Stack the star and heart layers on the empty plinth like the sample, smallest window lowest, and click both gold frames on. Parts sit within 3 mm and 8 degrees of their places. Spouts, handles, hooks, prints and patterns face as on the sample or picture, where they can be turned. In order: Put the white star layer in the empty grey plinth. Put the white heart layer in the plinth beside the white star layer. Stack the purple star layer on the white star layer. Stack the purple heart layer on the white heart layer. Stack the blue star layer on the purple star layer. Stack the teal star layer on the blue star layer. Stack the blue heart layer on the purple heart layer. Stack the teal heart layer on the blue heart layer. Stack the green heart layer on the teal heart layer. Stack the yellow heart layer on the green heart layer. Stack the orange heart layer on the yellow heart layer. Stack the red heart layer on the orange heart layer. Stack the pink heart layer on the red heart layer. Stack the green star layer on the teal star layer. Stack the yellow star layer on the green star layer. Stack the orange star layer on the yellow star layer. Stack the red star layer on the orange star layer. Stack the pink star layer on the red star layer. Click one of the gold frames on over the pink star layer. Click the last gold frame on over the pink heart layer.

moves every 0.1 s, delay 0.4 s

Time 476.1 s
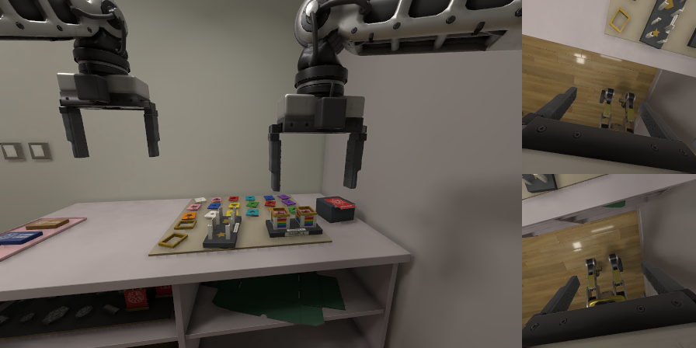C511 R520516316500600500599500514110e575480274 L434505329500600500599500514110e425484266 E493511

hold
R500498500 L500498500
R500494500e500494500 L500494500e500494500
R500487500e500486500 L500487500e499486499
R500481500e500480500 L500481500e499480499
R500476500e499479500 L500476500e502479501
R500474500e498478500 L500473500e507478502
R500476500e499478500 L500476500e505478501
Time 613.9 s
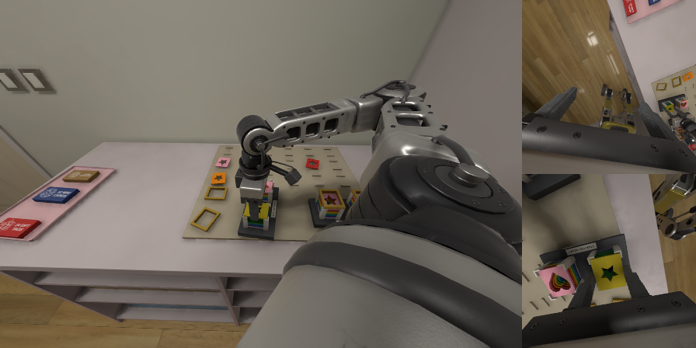C540 R496592325500600500486500401050e566529342 L382494260500600500563500577110e419473208 E450540

hold
R500503500500500500500
hold
hold
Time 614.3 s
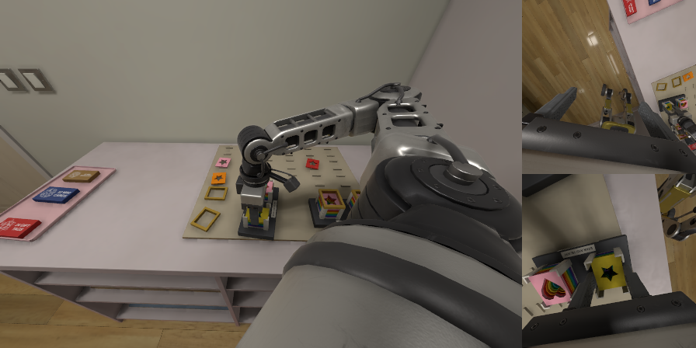C540 R496597326500600500486500401050e566531342 L382494260500600500563500577110e419473208 E450540

R501494500
R501485500
R500478500
R500476500
R500477500
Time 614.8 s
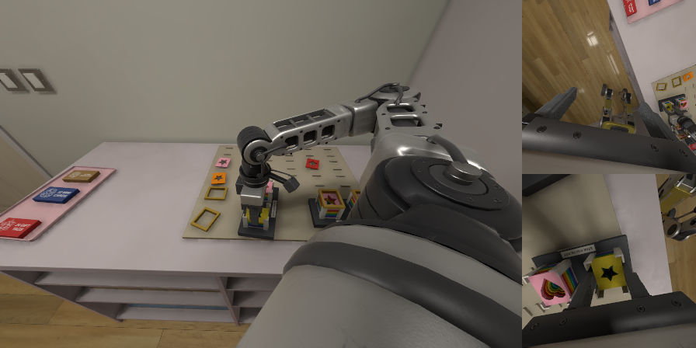C540 R496597326500600500486500401050e565531342 L382494260500600500563500577110e419473208 E450540

R500481500
R500489500
hold
hold
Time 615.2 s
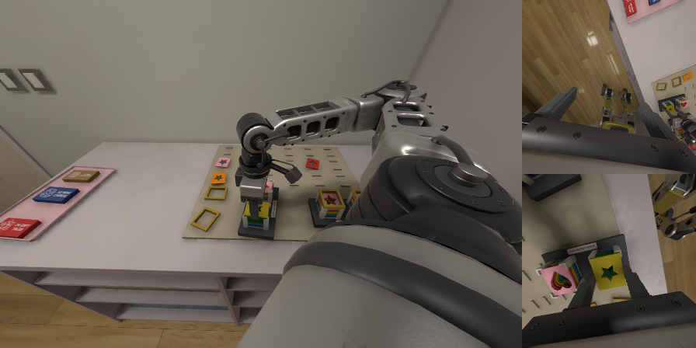C540 R496589326500600500486500401050e567529342 L382494260500600500563500577110e419473208 E450540

hold
R501508500500500499500
R501516500500499497500
R501515500
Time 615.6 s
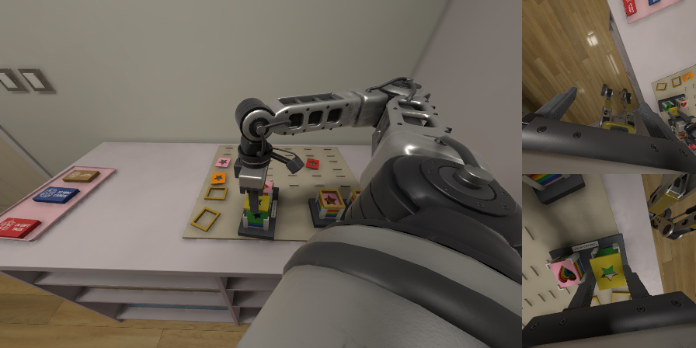C540 R496584326500600500486500401050e567528341 L382494260500600500563500577110e419473208 E450540

R500509500
hold
R500501500
hold
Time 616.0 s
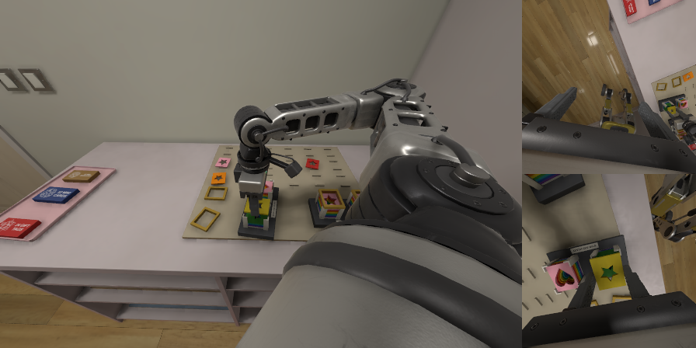C540 R497588325503600500487500401050e566529342 L382494260500600500563500577110e419473208 E450540

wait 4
R499502500
R499504500500501500500
R499504500
R499503500
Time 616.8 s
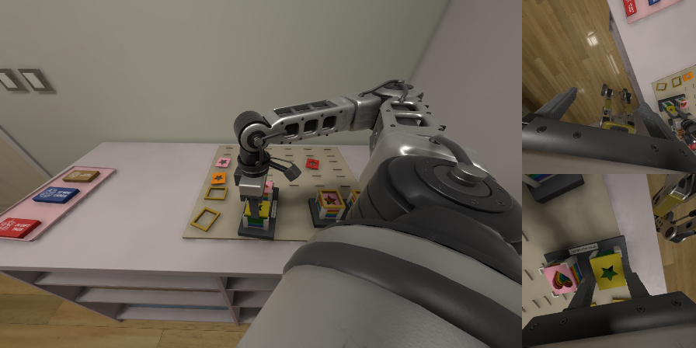C540 R497589326503600500486500401050e565529342 L382494260500600500563500577110e419473208 E450540

R500503500
R500505500
R500511500
R500516500
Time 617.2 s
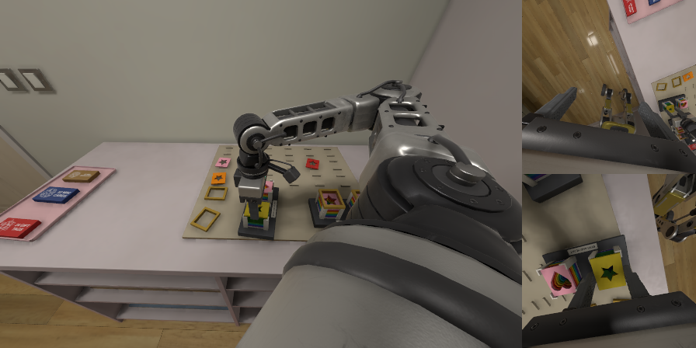C540 R496591326503600500486500401050e565530342 L382494260500600500563500577110e419473208 E450540

R500513500
R500507500
hold
hold
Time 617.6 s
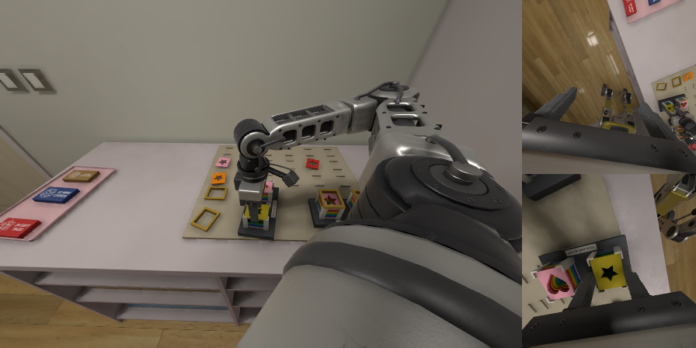C540 R496594326503600500486500401050e564530343 L382494260500600500563500577110e419473208 E450540

hold
R500501500500500500515
hold
hold
hold
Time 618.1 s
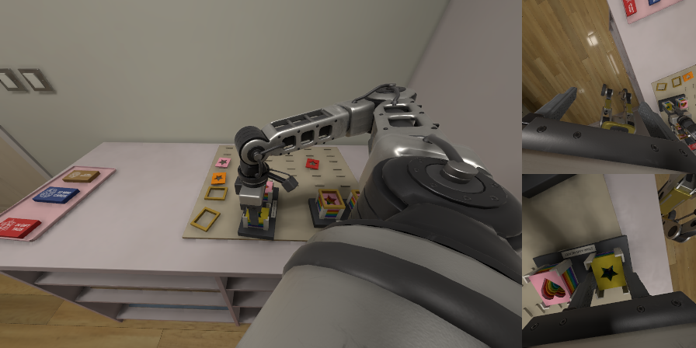C540 R496597326502600500486500401050e564531343 L382494260500600500563500577110e419473208 E450540

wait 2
R500484500
R498469503500496500500e501490499 Le500500500
R488469517500480500500
R477478532499463500500
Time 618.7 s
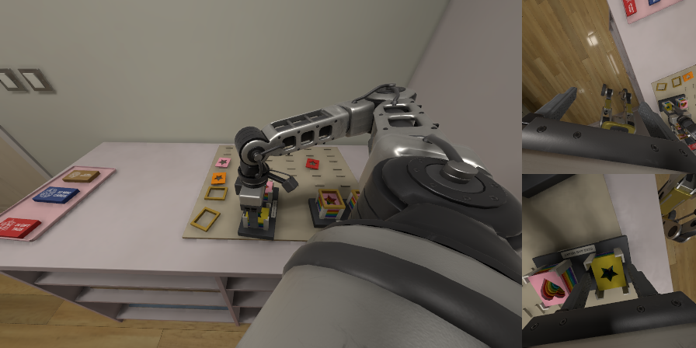C540 R496597326502600500486500401065e564531343 L382494260500600500563500577110e419473208 E450540

R469490541499455500500
R466499544500454501500
R466505545500453501500
R466509546500453501500e467498508
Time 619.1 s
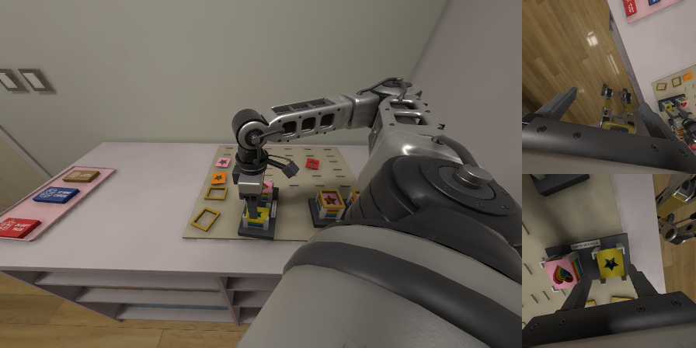C540 R494588329502600501497501400065e563528343 L382494260500600500563500577110e419473208 E450540

R466514545500453501500e465499507
R467518544500453501500
R468521543500453500500
R469522541500455501500
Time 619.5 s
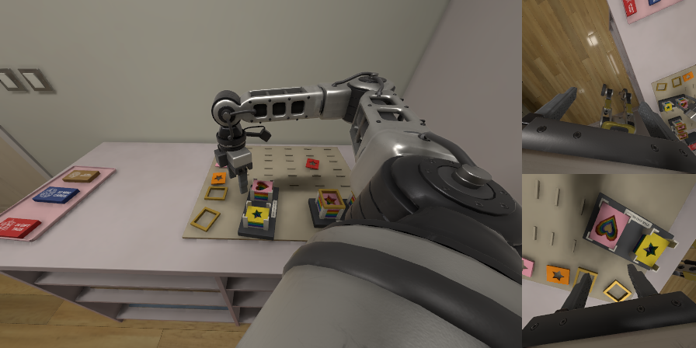C540 R480585346501600500560500420065e552527347 L382494260500600500563500577110e419473208 E450540

R477523531500467501500
R486523520501480500500
R494515510501491500500
R498507503
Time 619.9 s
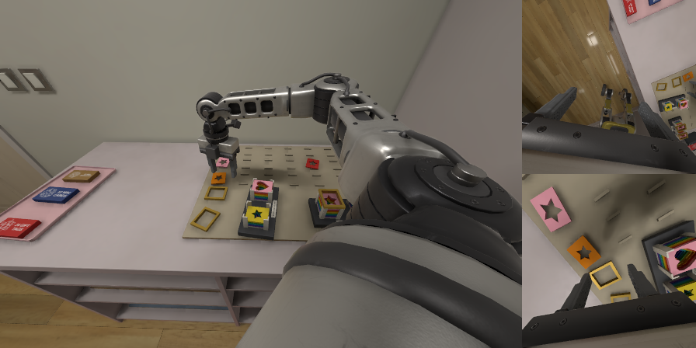C540 R466592365501600500597499476065e536528349 L382494260500600500563500577110e419473208 E450540

hold
hold
hold
R500506500
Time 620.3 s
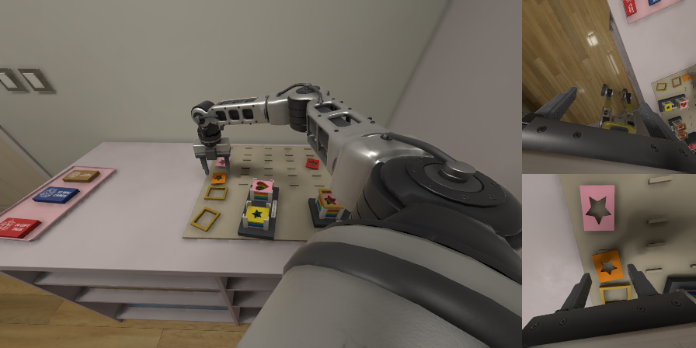C540 R459600374500600499600500510065e525533349 L382494260500600500563500577110e419473208 E450540

R500512500
R500514500
R500512500
R499508499
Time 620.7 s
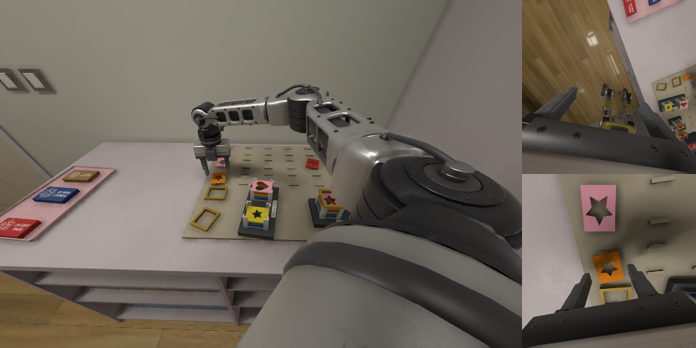C540 R459601374500600500600500510065e525533349 L382494260500600500563500577110e419473208 E450540

hold
hold
R500500500500499500482
hold
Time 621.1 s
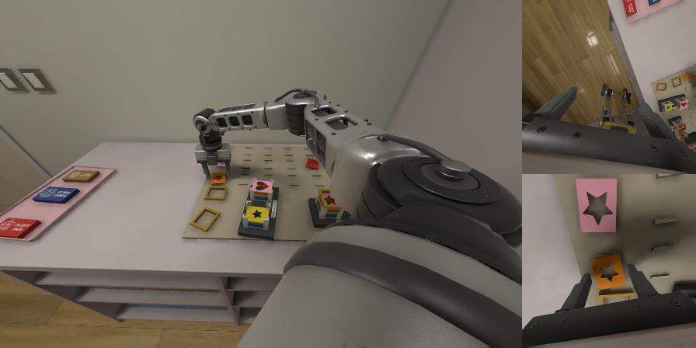C540 R459606374500600500600500509065e524535348 L382494260500600500563500577110e419473208 E450540

hold
hold
hold
R500500500500500500496
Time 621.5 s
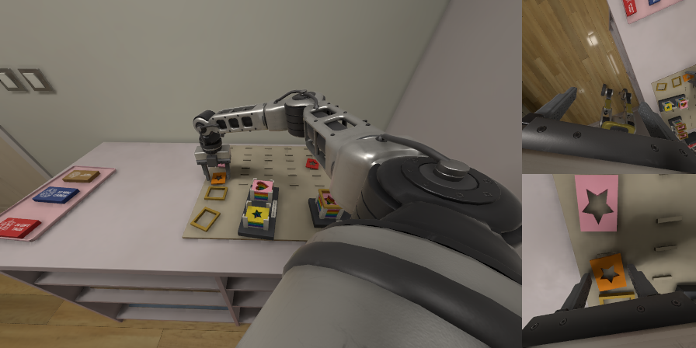C540 R459607374500600500600500510053e524535348 L382494260500600500563500577110e419473208 E450540

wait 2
R504487495500507500500
R509474489500516500500
R517468479500528500500
R524471468500537500500
R528473463500542500500e539486498
R529474462499543500500e538486496
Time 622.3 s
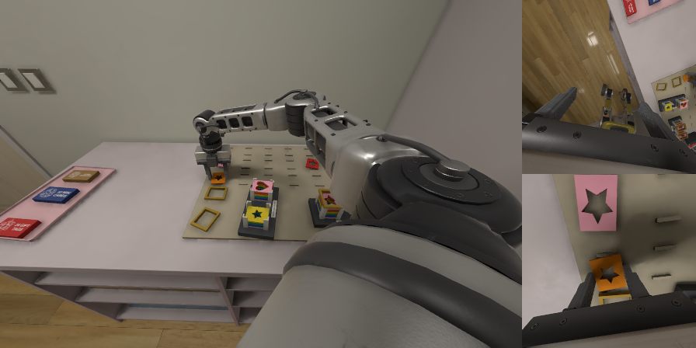C540 R459605373500600500600500507050e525534348 L382494260500600500563500577110e419473208 E450540

R530478461499544500500
R531482459499544500500
R532489458499543499500
R533495457499543499500
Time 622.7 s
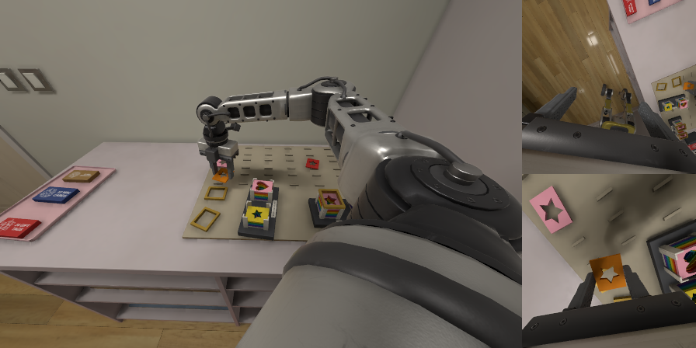C540 R468592361499600501591501459050e539529349 L382494260500600500563500577110e419473208 E450540

R533499457499544500500
R532501458499542500500
R525508467499531499500
R516515479499519499500
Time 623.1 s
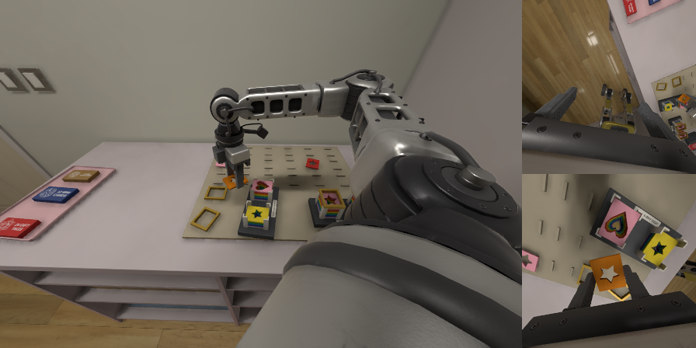C540 R481584345500600500549501413050e554526346 L382494260500600500563500577110e419473208 E450540

R507514490499509500500
R503509497500503500500
hold
R500502500
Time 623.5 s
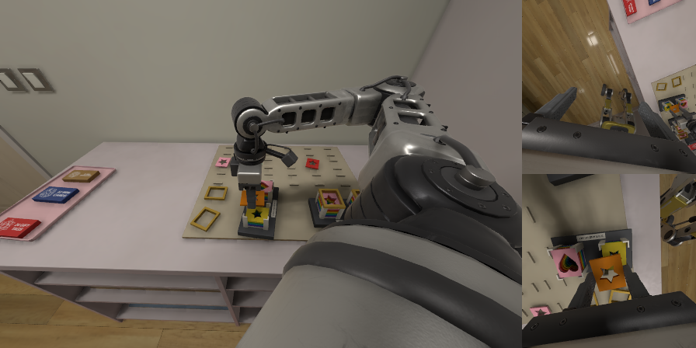C540 R494585328500600500495500400050e565528342 L382494260500600500563500577110e419473208 E450540

hold
hold
hold
R499502500
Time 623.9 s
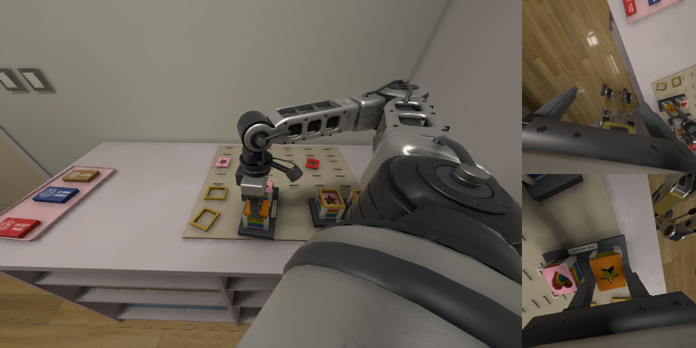C540 R497589326500600500486500401050e567529341 L382494260500600500563500577110e419473208 E450540

R499504500
R500505500
R500506500
R500510500
R500513500
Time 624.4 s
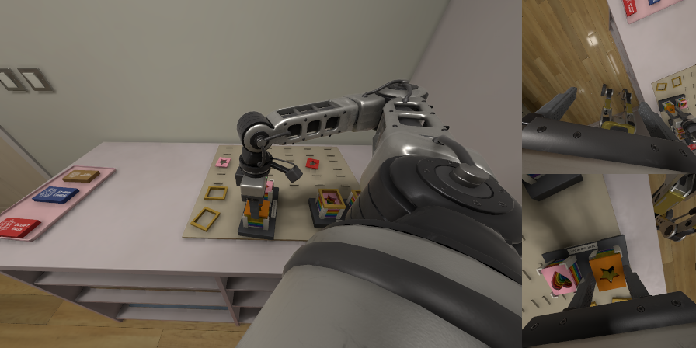C540 R496590326500600500487500401050e567529341 L382494260500600500563500577110e419473208 E450540

R500510500
R500505500
R500502500
hold
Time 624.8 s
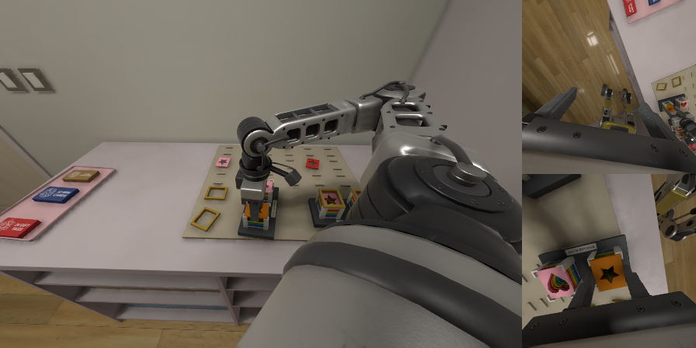C540 R496593326500600500487500401050e566530342 L382494260500600500563500577110e419473208 E450540

hold
R500500500500500500515
hold
hold
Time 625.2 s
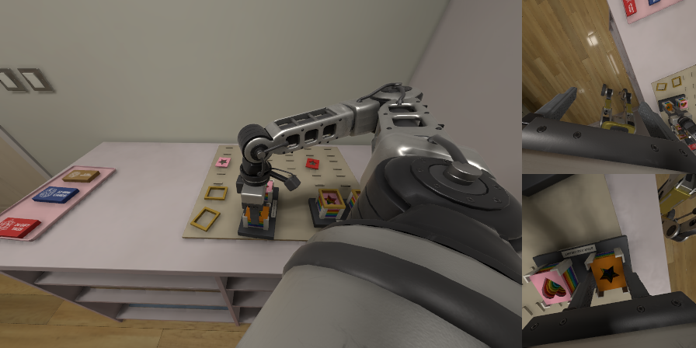C540 R496596326500600500487500401050e566531342 L382494260500600500563500577110e419473208 E450540

hold
hold
hold
R500486501
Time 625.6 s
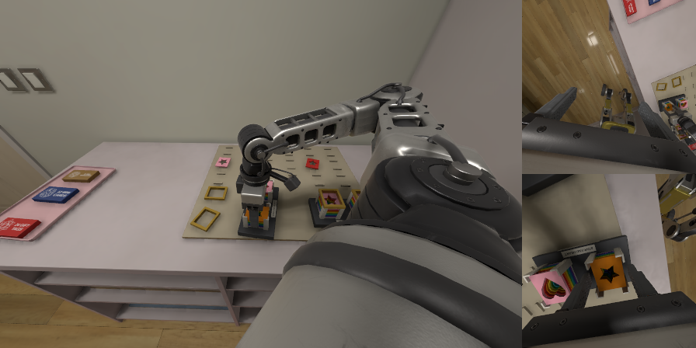C540 R496596326500600500487500401065e566531342 L382494260500600500563500577110e419473208 E450540

R503472503500498500500
R512471515500490500500
R522478528500482500500
R529489537500478500500
R532497540500477500500
R533502542500477500500
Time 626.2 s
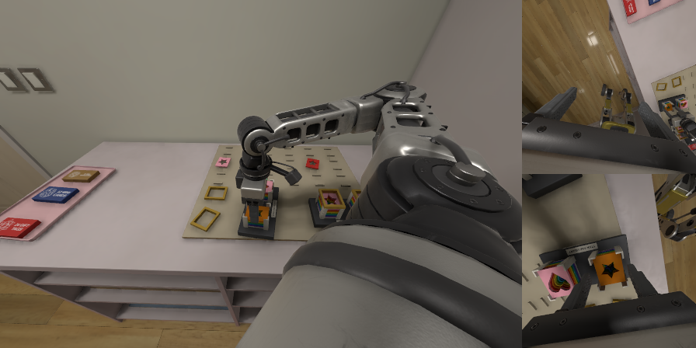C540 R497590326500600500488500401065e567530341 L382494260500600500563500577110e419473208 E450540

R533503542500477500500
R533503542500477500500
R533504542501477499500e511505489 Le500499500
R533507541501477499500
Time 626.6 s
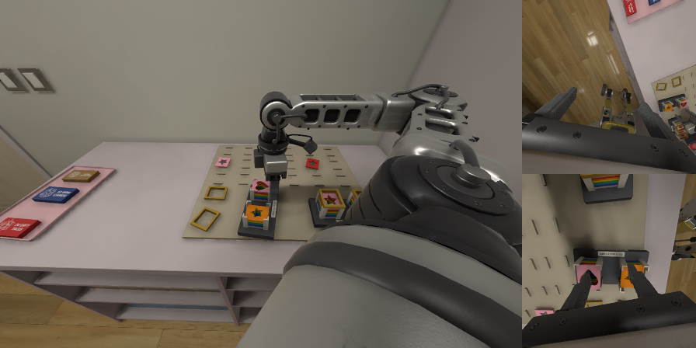C540 R508584340500600500517500401065e580530333 L382494260500600500563500577110e419473208 E450540

R532509541500477500500
R533511541500476500500
R532512541501476500500
R532512541501477500500
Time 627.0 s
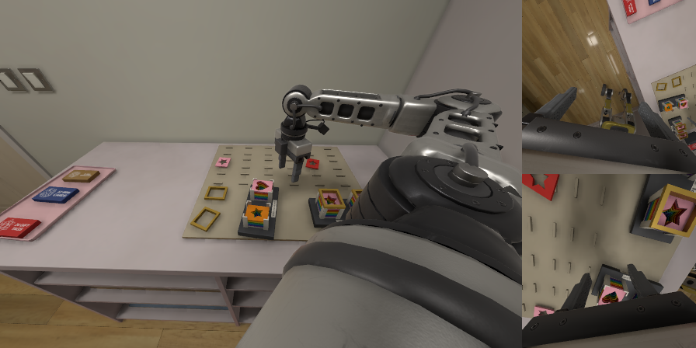C540 R522586358500600499548500412065e587531327 L382494260500600500563500577110e419473208 E450540

R532512541501477500500
R532513541500477500500
R529514538500478499500
R522516529501484499500
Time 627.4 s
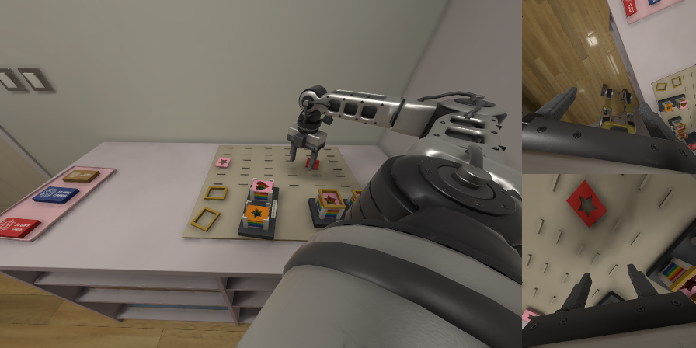C540 R535590376500600499574500433065e587531326 L382494260500600500563500577110e419473208 E450540

R513517518501490500500
R505512508
R501505503
R500501500
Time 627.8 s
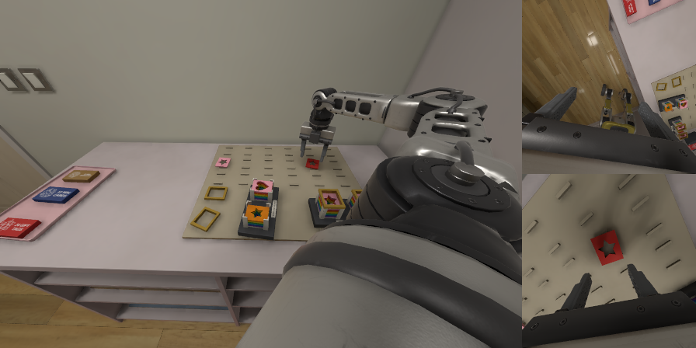C540 R549596393500600499592500460065e583531331 L382494260500600500563500577110e419473208 E450540

hold
R499500500
hold
R500501500
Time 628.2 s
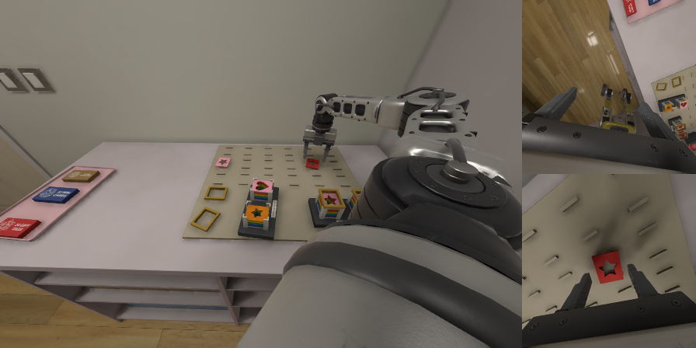C540 R552601398500600499595500468065e580531333 L382494260500600500563500577110e419473208 E450540

R500506500
R500511499
R499513499
R499513499
R499508500
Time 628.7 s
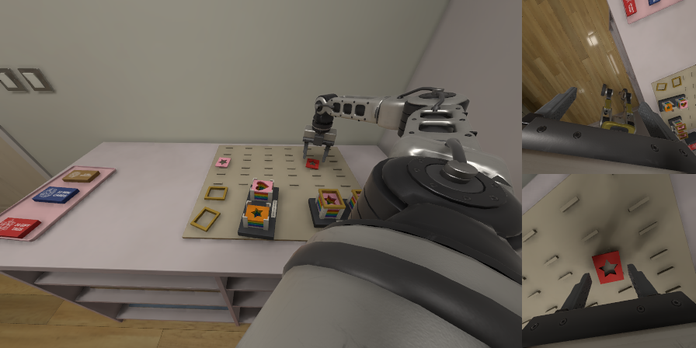C540 R552601398500600500595500468065e580531333 L382494260500600500563500577110e419473208 E450540

hold
hold
R500500500500500500482
hold
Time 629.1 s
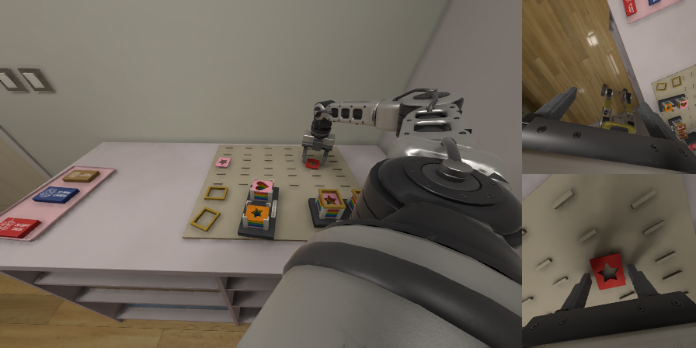C540 R552606398500600500595500468065e579531334 L382494260500600500563500577110e419473208 E450540

hold
hold
hold
R500500500500500500496
hold
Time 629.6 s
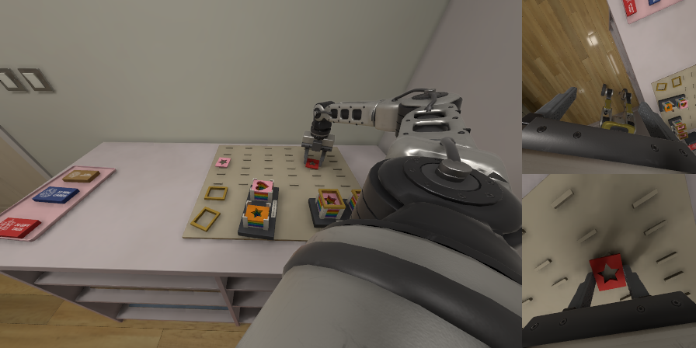C540 R552607398500600500595500468050e579531334 L382494260500600500563500577110e419473208 E450540

hold
R495487494500495500500
R489475486500488500500
R480473474500480500500
R472477463500473500500e516503485 Le500499500
R467480458500470500500e513505487
R466481458499470500500
R467483458499469500500
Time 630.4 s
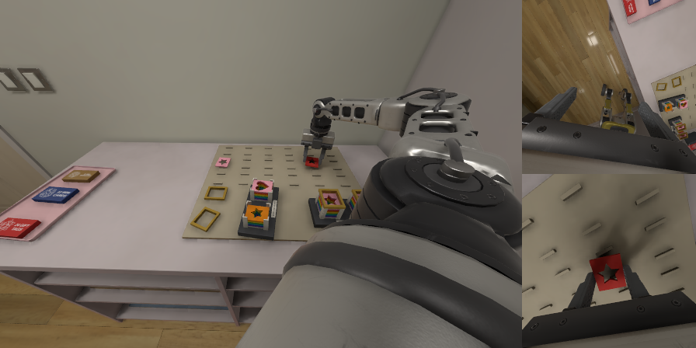C540 R550602395500600500597500476050e581531332 L382494260500600500563500577110e419473208 E450540

R467483457499469500500
R466484457499469500500
R466486456499469500500
R465491456499469500500
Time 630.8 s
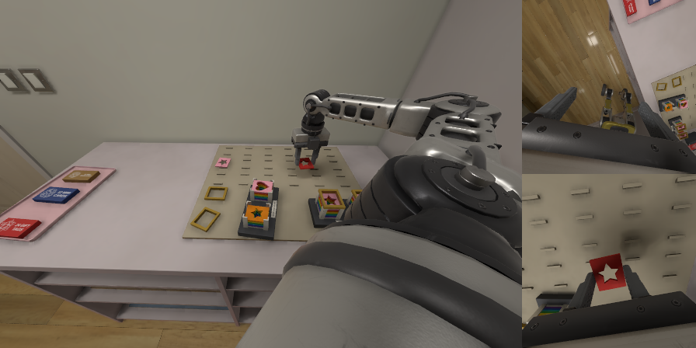C540 R537593379500600501599500517050e587532327 L382494260500600500563500577110e419473208 E450540

R464496455499470500500
R464498455499470500500
R465499455499470501500
R465500456499469501500
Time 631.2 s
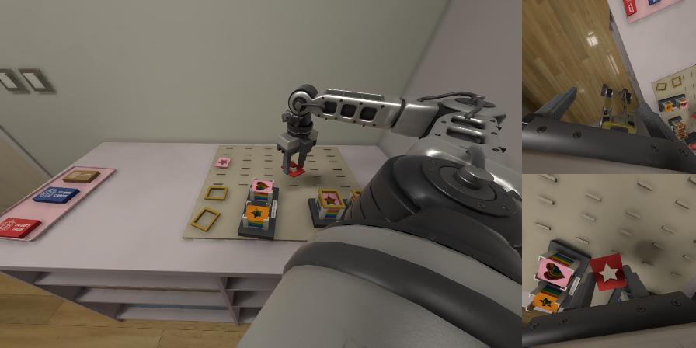C540 R523586360500600501581499559050e587531327 L382494260500600500563500577110e419473208 E450540

R466502457499471500500
R473508466499478500500
R483515478499486500500e478497512 Le501500500
R492514490
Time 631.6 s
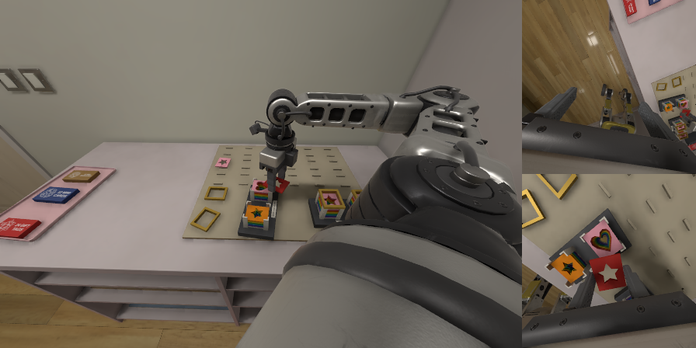C540 R508584341500600500547499588050e580530333 L382494260500600500563500577110e419473208 E450540

R497508497
hold
hold
hold
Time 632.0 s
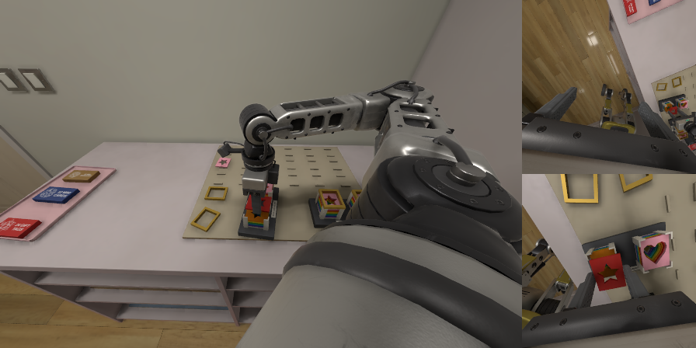C540 R497588326501600499515500599050e568529341 L382494260500600500563500577110e419473208 E450540

hold
hold
hold
R500503501
R501506501
